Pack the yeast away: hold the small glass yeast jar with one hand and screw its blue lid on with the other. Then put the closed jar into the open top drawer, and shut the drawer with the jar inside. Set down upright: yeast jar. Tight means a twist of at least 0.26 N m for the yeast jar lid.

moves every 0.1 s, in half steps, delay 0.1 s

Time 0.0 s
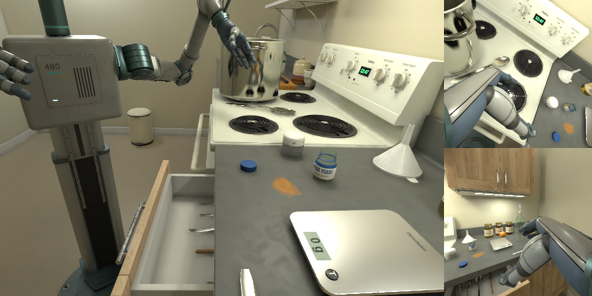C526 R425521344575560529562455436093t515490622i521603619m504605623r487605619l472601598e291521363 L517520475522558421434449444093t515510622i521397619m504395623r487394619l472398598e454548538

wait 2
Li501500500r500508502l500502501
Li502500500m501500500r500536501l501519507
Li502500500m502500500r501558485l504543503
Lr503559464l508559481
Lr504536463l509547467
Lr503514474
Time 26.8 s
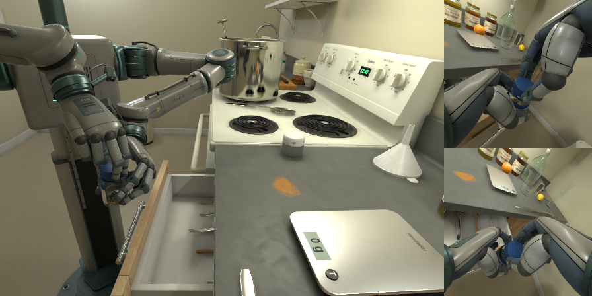C526 R450560350502600500575498434033t516520622i523569622m506568624r492529569l484530560e345498348 L451570348463547420409500542036t516481622i524431623m507428622r492472564l483469556e499528459

R499500502500554500500
R500502500500568500500t503542482m498468484r500500496l500501499
R500502500500572500500e564478526
R498502499500574500500
R498502499500574500500
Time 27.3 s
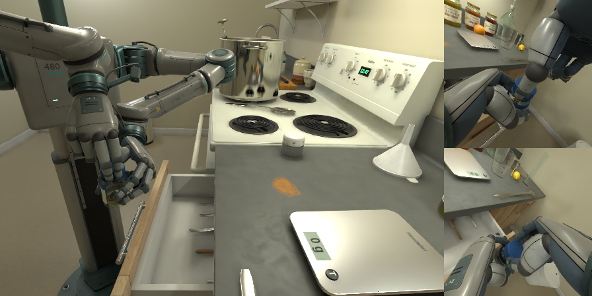C526 R450560350502600499534498406034t516520622i523569622m507569624r492528565l483531557e357491353 L451570348463547420409500542036t516481622i524431623m507428622r492472564l483469556e499528459

R498502499500574500500
R499502502500572500500
R499502502500574500500
R499502502502574501500
R499502502502572501500
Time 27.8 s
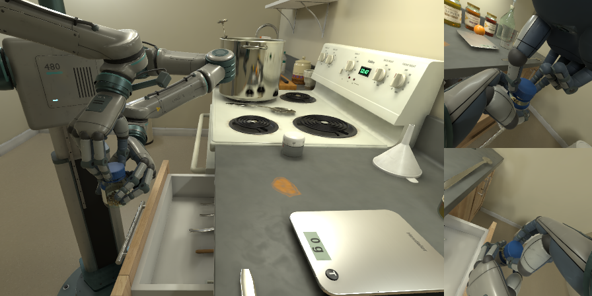C526 R449560350501600497468498405034t516520622i523569622m508569624r492528565l483531557e374489361 L451570348463547420409500542036t516481622i524431623m507428622r492472564l483469556e499528459

R497504501500574500500t502542482i499491499m497467483r500501498
R497502501500572500500
R499502502500564500500
R499502502500554500500t502539484i500492498m498468484l501500500
R499502502502542501500t502533488i500496499m498471486r499500498
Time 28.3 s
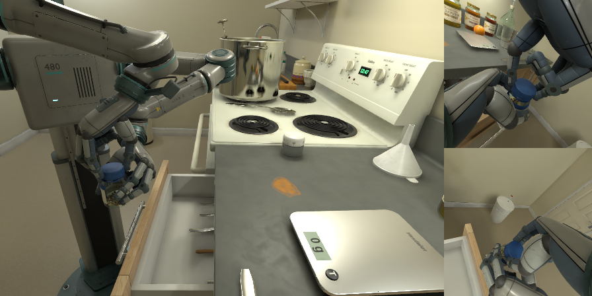C526 R449560350499600497417498444033t514520622i523569623m506569625r493529564l483531557e386492368 L450570348463547420409500542036t515481622i524431623m507428622r492472564l483469556e499528459

R499502502503532499500t505536486i500495499m498468484
R499502502501518498500t507540483i499493498m496466482
Rt509542482i499492498l500500501
R500500500500502500500
Rt510542482 Lt509461483m498521492
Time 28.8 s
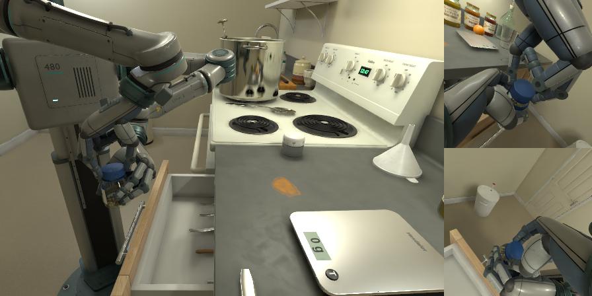C526 R449560350499600498406498465033t511520622i523568622m508570625r492529564l483531556e390495370 L450570348463547420409500542036t513480621i524431623m507427622r492472564l483469556e499528459

Rm497465481
R500500500500502500500
R498500499500512500500
R497500501500520500500
R500500500500524500500
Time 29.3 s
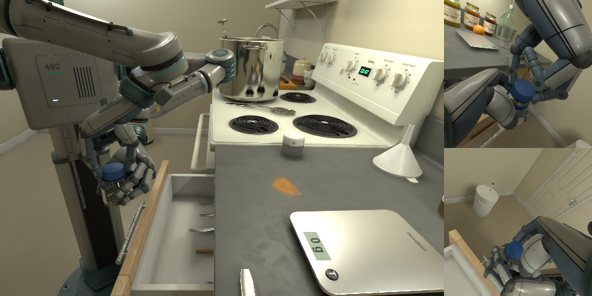C526 R449560350499600498405498468033t512520622i524568622m506569625r492529564l482531557e390495370 L450570348463547420410500543036t514481622i524431623m506427622r492472564l483469556e499528459

R500500500500524500500t511542481
R499502502500516500500
Lt509461483
hold
hold
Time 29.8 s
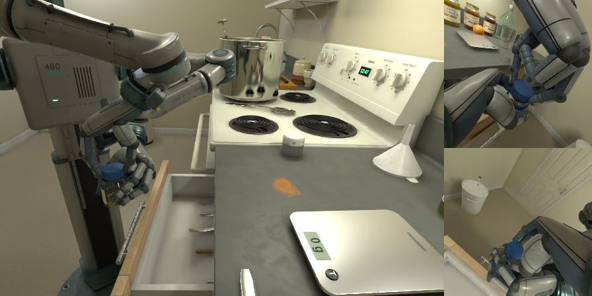C526 R449560350499600498402498482033t512521622i524568622m506569625r492529564l482531557e392497371 L450570348463547420410500543036t514481622i524431623m506427622r492472564l483469556e499528459

R500500500500510500500
R500500500500518500500t512542481i497492498
hold
hold
L503498502499498502500t503463483i497521494m499520492
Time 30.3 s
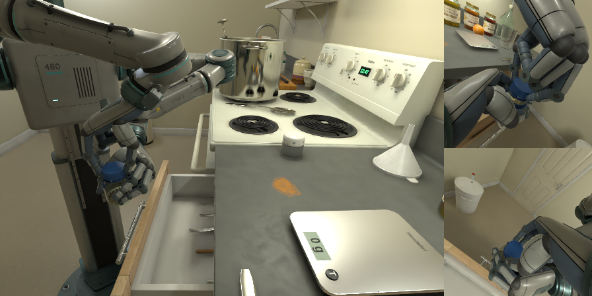C526 R449560351499600498401498489033t517520622i523569622m505567624r492529564l482531557e393498371 L450570347463547420410500543028t520475620i524433622m506432621r492471564l483469556e499528459

hold
hold
R498502496500514500500t505543481 Li498519495m501518493
R497502498500526500500
R497502498499530502500 Lt502461483
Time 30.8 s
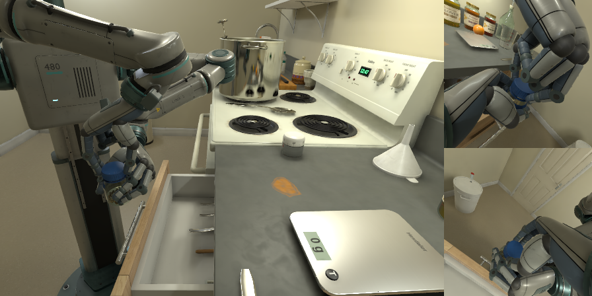C526 R449560351499600499400499493033t517519622i522569622m505567624r492529564l482531557e393498371 L450570347463547420409500542028t520477620i523434622m504434622r492471563l483469556e499528459

R498502499499530502500
hold
R498500499500508500500t510544481i499493499
Lt501461482
hold
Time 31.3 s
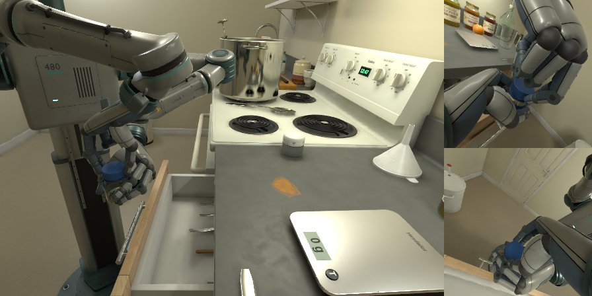C526 R449560351498600499401498510033t512519622i522568622m505567624r492529564l482531557e394500371 L450570348462547420410500543028t519477621i524434623m506434622r492471563l483469556e499528459

L502498501500496500500
L502498501500490500500
Rt512544481m499467481 L501498503500486500500
L499498502500488500500
hold
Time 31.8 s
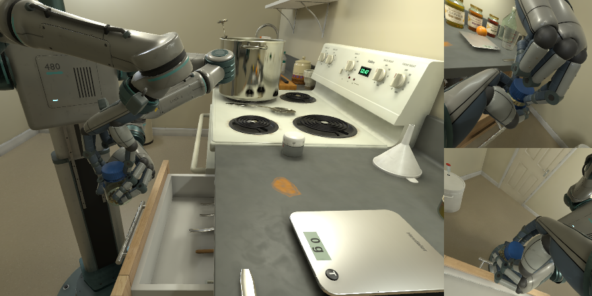C526 R449560351498600499401498511033t511520622i523568622m506568624r492529564l482531557e394500371 L450570348466547419408500538028t518477621i524434623m506434622r492471563l483469556e498528457

Lt501461483m500517491
Rt514543480m498466480
Rt514542482i499494499m498469484 Lt500463484i497518495m499517492
R499502497498486499500t514540483i499495499m498470484 Lt499465486i497517495m499515493
R499502497498472499500t513538485i498496499m498471485 L501500503t499474491i498512497m499511495
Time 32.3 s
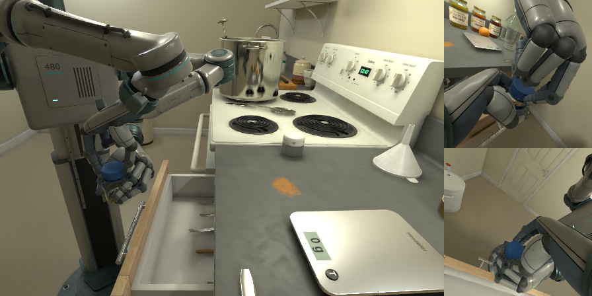C526 R448560351498600499401498511033t512520622i523568622m507568624r492529564l482531557e394500371 L450570347468547418407500537028t518477621i524434623m506434622r492471563l483469556e498528456

R499500497499478502500t512537486 Lt500491498i499504499m500504498
R500500496499492502500t509536487i499496499m498470484 Lt500501500i500499500m501499500r500500501l500500501
R500500496t507535487 Lt500502500i500497500m501497500l500500501
Rt503533488 Lt501503499i500496500m500495500l501500500
Rt497532489i499494499m500473486 Lt500511500i500484500m500483500r499499506l500500502
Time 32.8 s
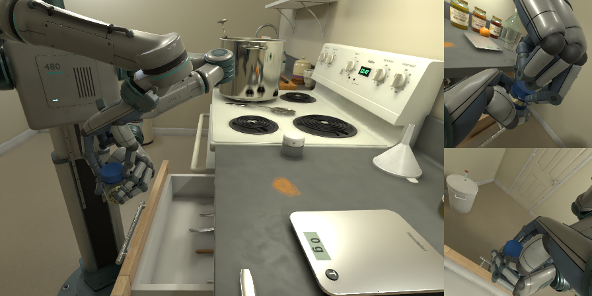C526 R449560351498600499400498496033t524520622i522571623m505566623r492529564l482531557e393499371 L451570348468547418407500536035t517481621i525431623m507432622r492471564l483469556e498528456

Rt494531489 Lt498512501i499482500m499482500r499499507l500500505
Lt497507501i499488500m499487500r499500504l499500508
Rt492531489i500495499 L501500503t498506500i499492499m499492500r500499508l500500510
L510496522t499504500r500499503l500500506
Rt491531489 L524492545500502500500r500499503l500499503
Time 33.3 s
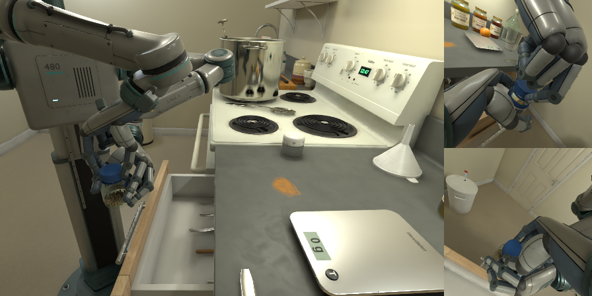C526 R449560350498600498400498496032t524521622i522571622m504565623r492529564l482531557e393499371 L451570348469547418407500536066t515493622i524412623m506412622r492470572l482469564e498528456

L545486563503506499500r500499503l500499502e512500606
R501500503500498500500t492531489 L565480571504510498500e504502639
R504500500500488500500e498500499 L579474570507516497500l500499502e489500655
R512500500500472500500t495532489i500497500m501474487 L583474560509520496500l500499503e471502646
R520502498500454500500 L584472554509522496500
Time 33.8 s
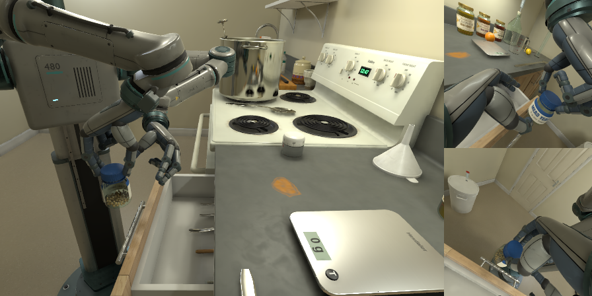C526 R449560350498600498400498493034t517520622i522570622m504566624r492529564l482531557e393499371 L464566364464550422409501542071t515496622i523409622m506410622r492469578l482468569e499527485

R525502497500438500500 L582472551507520497500
R528504496500428500500t498527492i500499500m499477489l501500500 L572470547507516497500
R531504496500424500500t500525493i500501500m499477490 L560470544509510494500
R532504494500422500500t501528491i500498499m500473487 L542474538509508494500
R532504494500422500500t502531489i500496499m500472486 L528480531509504494500
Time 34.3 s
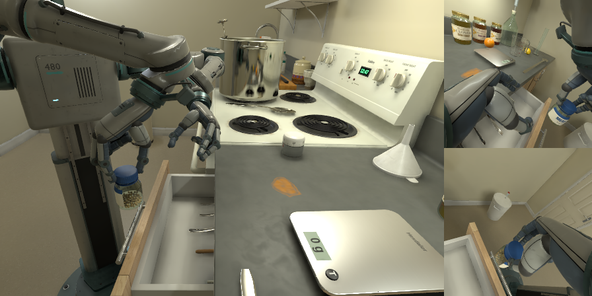C526 R456561349499600498420498440035t513520622i523570623m504568624r492529564l483531556e392496372 L483559378455557432417500556071t515496622i523409622m506409622r492469579l482467571e489530511

R532502494501422498500t502532490 L514488518
R533502497501420498500 L505496508503500499500
R531504496500422500500m497475488 L500500500
R532504494500422500500t503533489i499498500m495474487
R532504494501422498500
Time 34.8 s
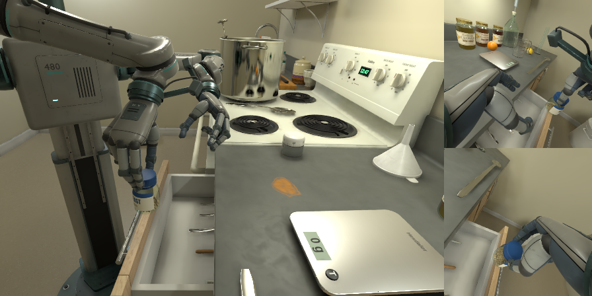C526 R465563348499600499482498402035t512519622i523569622m510568624r492529564l483531556e384494365 L487556383455561435418500557071t515496622i523409622m506409622r492469579l482467571e487532515

R532504494501422498500t506532489i499495499m493475489
R532504494501420498500t508532489
R532504494501420498500t508533489m493473487
R532506494502422501500e466544460
R530508493502422501500e474548465
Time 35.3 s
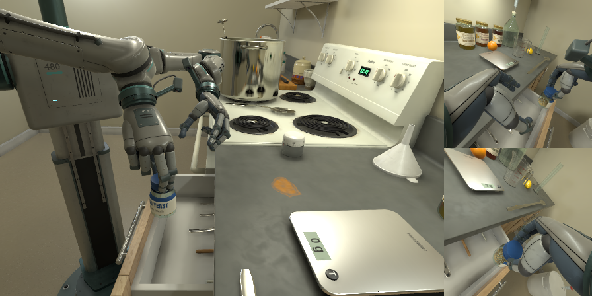C526 R474564348500600499554499416035t514520622i523570622m508568624r492529564l483531556e374499355 L487556383455561435418500557071t515496622i523409622m506409622r492469579l482467571e487532515

R523536493501426498500
R515570495501434498500t500532489
R507598497503448499500
R501610498503460499500
R499604497500476500500t498532489
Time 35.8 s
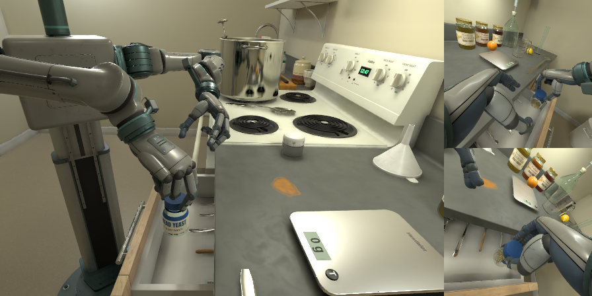C526 R479576347500600500593500464034t518520622i523570622m504567624r492529564l483531556e370514348 L487556383455561435418500557071t515496622i523409622m506409622r492469579l482467571e487532515

R498588499500488500500
R500568500
R498554499
R498532499
R500512500t498532489m500473486
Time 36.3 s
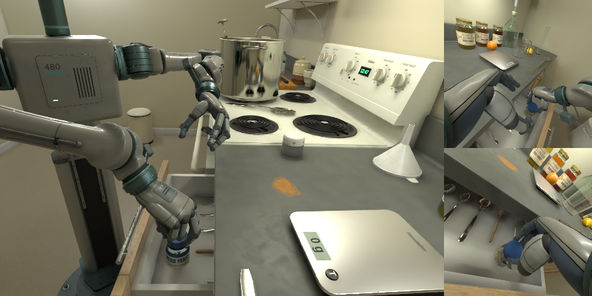C526 R479598347500600500597500476034t516520622i523570622m504567624r492529564l483531556e372526347 L487556383455561435418500557071t515496622i523409622m506409622r492469579l482467571e487532515

hold
hold
Rt501532489m496475488
R500502500t503532490i499496500
R498508499t503523494i499500500m498477490
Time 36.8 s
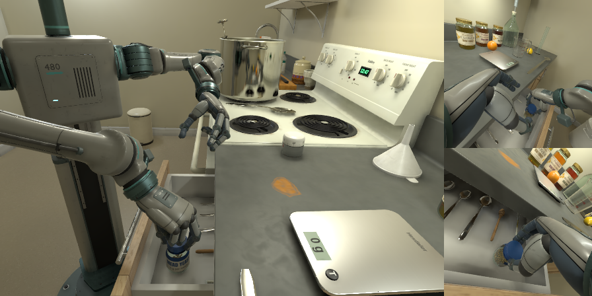C526 R479600347500600500597500476034t512519622i523569622m507568624r492529564l483531556e372527347 L487556383455561435418500557071t515496622i523409622m506409622r492469579l482467571e487532515

R500512500
R500510500t500522494i500499500
R500510500i500498500
R499514502t499525493i500497500m501476489
R499500502t500529491i500495499m501474488
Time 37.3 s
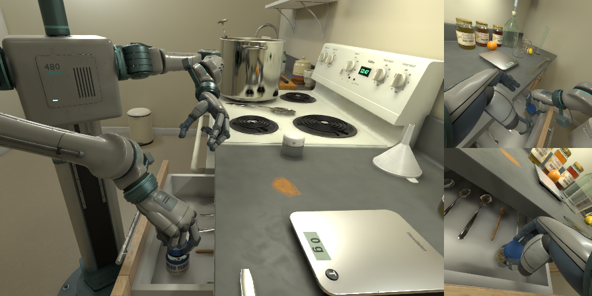C526 R479602347500600500597500476035t514519622i523570623m504567624r492529564l483531556e372528347 L487556383455561435418500557071t515496622i523409622m506409622r492469579l482467571e487532515

R501498503
hold
Rm507475488
hold
hold
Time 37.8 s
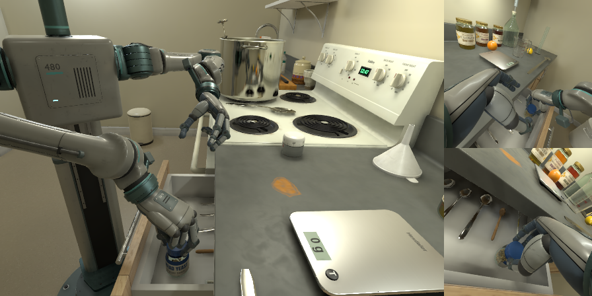C526 R479602347500600500597500476033t514519622i523569622m499566623r492529564l483531556e372527347 L487556383455561435418500557071t515496622i523409622m506409622r492469579l482467571e487532515

Rt499518496i499498500m502484493r500500499
Rt500503500i499500500m498496499r500500499l500500501
Rt500499500i500502500m496501500r499500500l499500500
Rt500497499i500504500m497503499r499500500l501500500
Rt500494499i501508500m498511499r500500502l501500502
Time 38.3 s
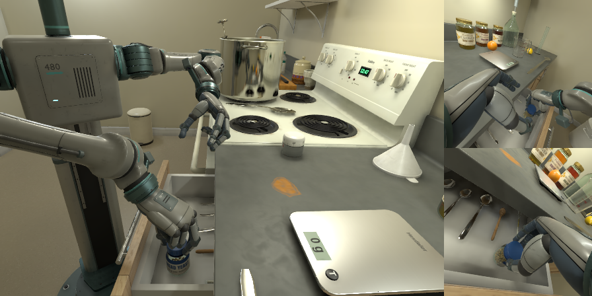C526 R479602347500600500597500476037t515517623i523569622m502568624r492529564l482531556e372527347 L487556383455561435418500557071t515496622i523409622m506409622r492469579l482467571e487532515

Rt500495500m502513499r500501505l501500504
Rt501500500m504508500r500501505l500501509
Rt500503500i500502501r500502510l500500506
R500490500t500500499i500505501m503503500l500501508
R500464500r500501506l500501506
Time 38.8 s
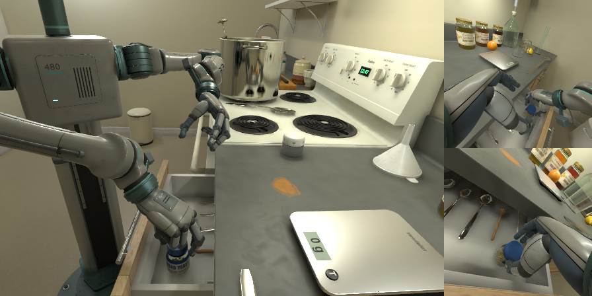C526 R479602347500600500597500476050t515514622i524578623m504580623r492530571l482531563e372527347 L487556383455561435418500557071t515496622i523409622m506409622r492469579l482467571e487532515

R491436504498502499500t500498500l500502506
R473416509498508496500m501500499l500501502
R447418517497516493500l500501502
R414440525496522488500e408456481
R392472530495522485500e394476481
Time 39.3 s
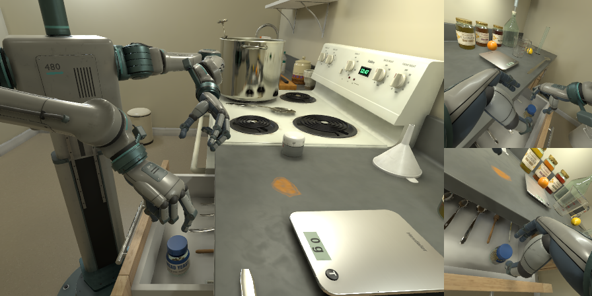C526 R474585349503600498595497470055t515513622i524582623m506582623r492531578l482532570e364517345 L487556383455561435418500557071t515496622i523409622m506409622r492469579l482467571e487532515

R383498529495518485500e391494486
R382512528494514487500e389508493
R379520529494514487500e387522500
R389534528492512486500e397536507
R409568529490508482500e416562507
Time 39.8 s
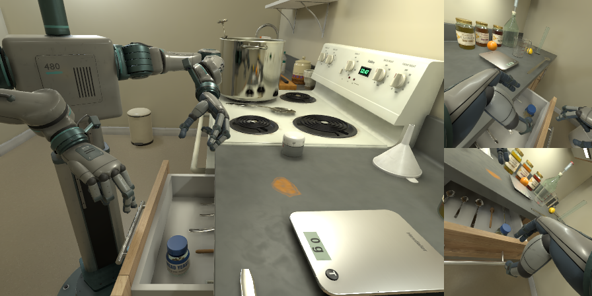C526 R444583356516598491588482456055t515512622i524582623m506582622r492531578l482532570e334516342 L487556383455561435418500557071t515496622i523409622m506409622r492469579l482467571e487532515

R437596527490502482500
R462612519492500486500
R484614511495500492500
R501598506498500496500e525558497
R513574501
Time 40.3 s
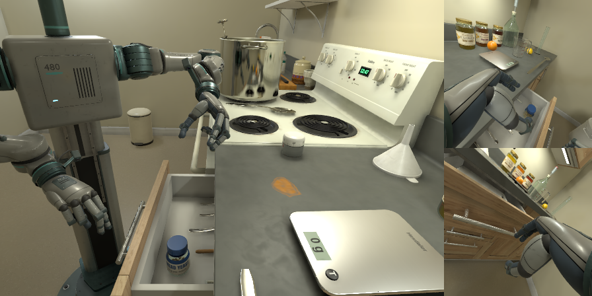C526 R429607362529594484582466454055t515512622i524582623m506582622r492531578l482532570e324533343 L487556383455561435418500557071t515496622i523409622m506409622r492469579l482467571e487532515

R525544501
R528520501
R519506500
hold
hold
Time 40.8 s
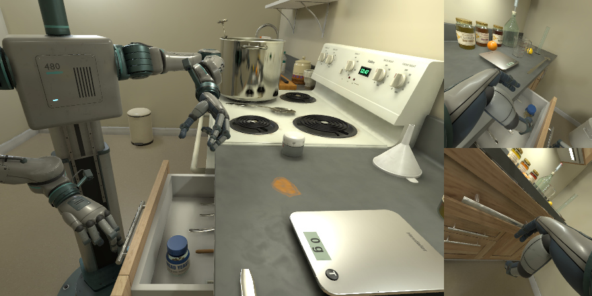C526 R434618362530594484582466455055t515512622i524582623m506582622r492531578l482532570e332540342 L487556383455561435418500557071t515496622i523409622m506409622r492469579l482467571e487532515

hold
hold
R513500501
R531500500
R554500500
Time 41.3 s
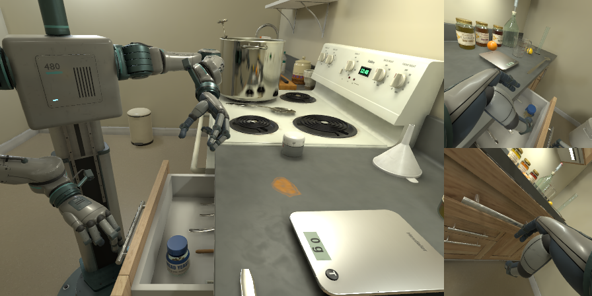C526 R435618362530594483582466455055t515512622i524582623m506582622r492531578l482532570e333540342 L487556383455561435418500557071t515496622i523409622m506409622r492469579l482467571e487532515

R573498500e565508498
R588496503i501506499m501503501e574510501
R592496503i501507499e578508506
R589496504i501508499m501503501e576504510
R586496502i501508499m500502500e573506515
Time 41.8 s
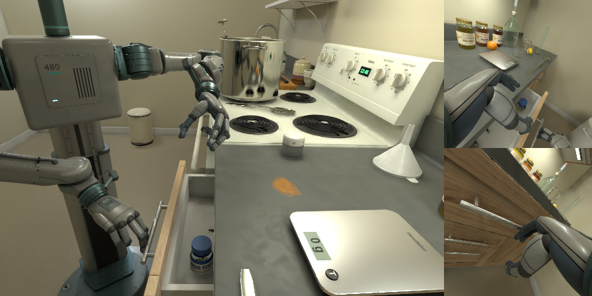C526 R453618362530594483582466454052t515512622i523578623m506582623r492531578l482532570e350542342 L487556383455561435418500557071t515496622i523409622m506409622r492469579l482467571e487532515

R584496500i501508500e571506518
R583496502i501509500m500499500e569506522
R579496502i501509500m500499500e559510522
R569496503
R553496502i502508499
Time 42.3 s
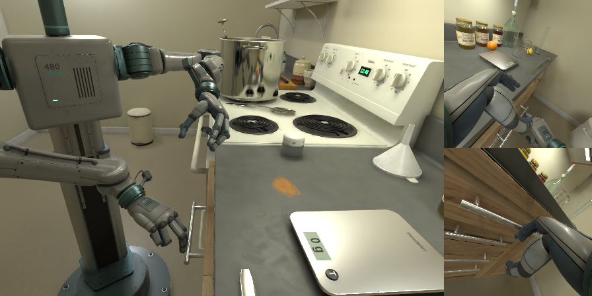C526 R475618363530594483582466455055t515512622i523581623m507583623r492531578l482532570e368544347 L487556383455561435418500557071t515496622i523409622m506409622r492469579l482467571e487532515

R539498501
R529498499
R521498501i501505500
R511502502i500498501
Ri499495501
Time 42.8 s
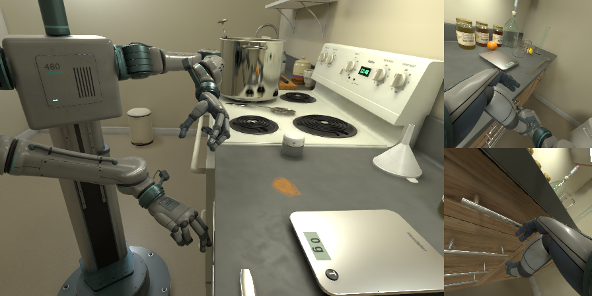C526 R485618363530594483582466455058t515512622i525589622m506583623r492531578l482532570e376545351 L487556383455561435418500557071t515496622i523409622m506409622r492469579l482467571e487532515

Ri499495500
Ri499497500
R496500500
R478496501i500499500
R456492499
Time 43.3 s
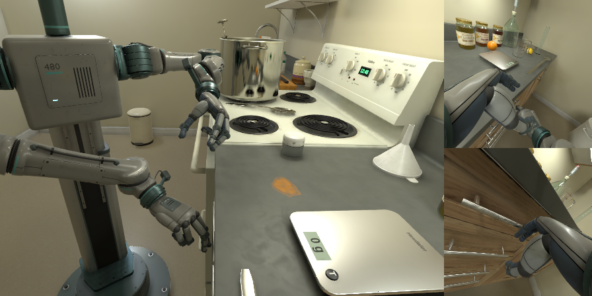C526 R485618363530594483582466455056t515512622i524583623m506583623r492531578l482532570e376545351 L487556383455561435418500557071t515496622i523409622m506409622r492469579l482467571e487532515

R435484495e447484472
R421474491e428480467
R420460488
R428448486
R440448486
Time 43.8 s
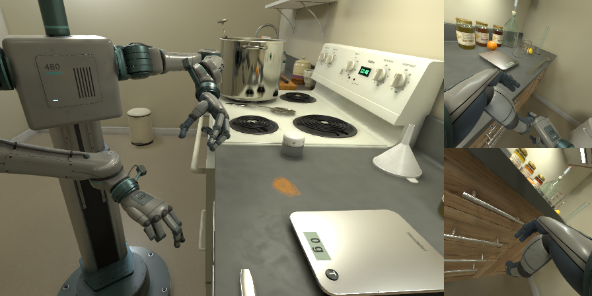C526 R468612361530594483582465455055t515512622i524582623m506583623r492531578l482532570e362539344 L487556382455561435418500557071t515496622i523409622m506409622r492469579l482467571e487532515

R452454487
R464466490
R474474493e469488497
R488488497
hold
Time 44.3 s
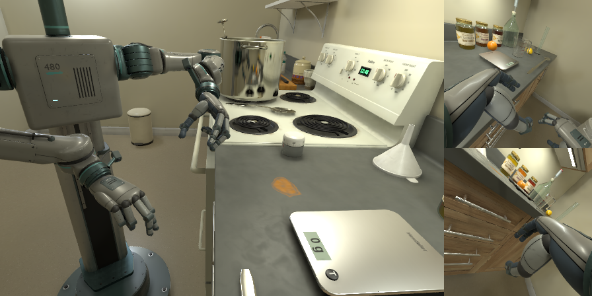C526 R456601358530594483582466455055t515512622i524582623m506583623r492531578l482532570e348531341 L487556383455561435418500557071t515496622i523409622m506409622r492469579l482467571e487532515

hold
R500500500
hold
hold
hold
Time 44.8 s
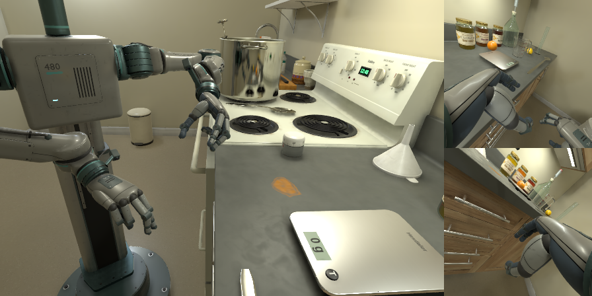C526 R455601358530594483582466455055t515512622i524582623m506583623r492531578l482532570e347531341 L487556383455561435418500557071t515496622i523409622m506409622r492469579l482467571e487532515

hold
hold
hold
hold
hold
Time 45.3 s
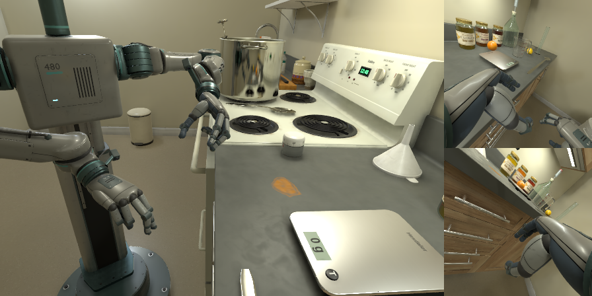C526 R455601358530594483582466455055t515512622i524582623m506583623r492531578l482532570e347531341 L487556383455561435418500557071t515496622i523409622m506409622r492469579l482467571e487532515

hold
hold
hold
hold
hold
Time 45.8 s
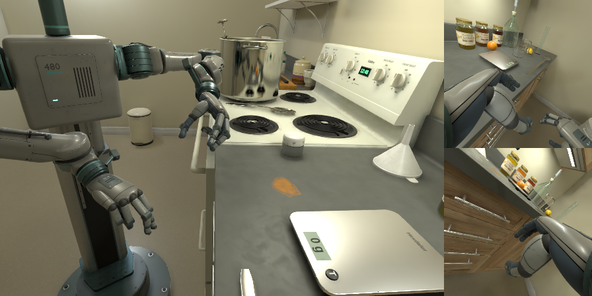C526 R455601358530594483582466455055t515512622i524582623m506583623r492531578l482532570e347531341 L487556383455561435418500557071t515496622i523409622m506409622r492469579l482467571e487532515

done
